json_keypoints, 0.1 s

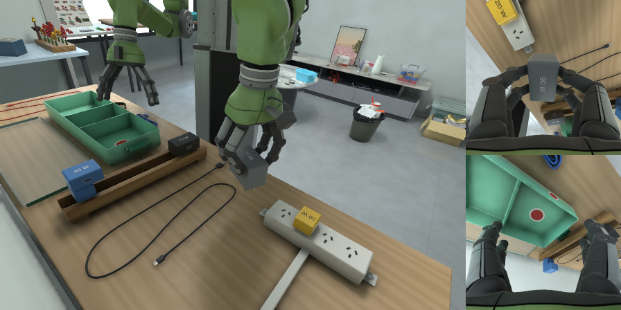R 295 -182 133, 28 6 -96, -19 98 0, 126, tips 18 -74 147, 18 74 147, -18 74 147, -18 -74 147. L 483 215 145, 0 -1 -100, 68 -73 1, 37, tips 18 26 145, 18 -27 146, -18 -27 145, -18 26 145. Base. Camera 855 276 416, -80 -20 -57, -28 96 6
{"right": {"points": [260.7, -188.6, 248.1, 308.8, -253.7, 133.3, 280.8, -110.3, 133.2], "thumb": [18.4, -73.8, 146.7], "index": [18.4, 73.7, 146.7], "middle": [-18.4, 73.7, 146.7], "ring": [-18.4, -73.7, 146.7]}, "left": {"points": [482.7, 215.8, 265.0, 502.0, 194.2, 145.2, 463.2, 235.5, 144.9], "thumb": [18.0, 25.6, 145.2], "index": [18.4, -27.2, 145.7], "middle": [-18.4, -27.2, 145.5], "ring": [-18.4, 25.6, 145.4]}, "base": [0.0, 0.0, 0.000]}

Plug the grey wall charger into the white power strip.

{"right": {"points": [260.7, -188.5, 248.1, 308.9, -253.6, 133.3, 280.9, -110.2, 133.2]}, "left": {"points": [481.7, 259.2, 243.4, 498.8, 248.0, 123.3, 464.3, 271.5, 123.5], "thumb": [18.1, -10.0, 127.4], "index": [18.4, 23.9, 114.6], "middle": [-18.4, 23.2, 115.5], "ring": [-18.4, -23.6, 114.7]}, "base": [0.1, 0.0, 0.000]}
